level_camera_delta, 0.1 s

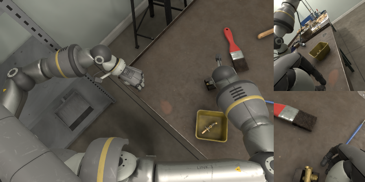R 182 840 281, -41 89 21, 90 43 -7, 20, tips 14 17 91, 14 62 91, 6 37 62, -8 34 55, -18 32 50. L -129 755 251, 15 98 -16, -88 20 43, 0, tips 9 -34 103, 15 -43 104, 6 -37 56, -9 -35 49, -18 -34 45. Camera 875, -17 94 30, 98 18 0

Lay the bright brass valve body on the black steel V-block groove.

R505485497500500500506t499496500i500504500m500500500r500500500l501500499 L500500500500500500525t504520501i498477501m500501506r500500503l500501504
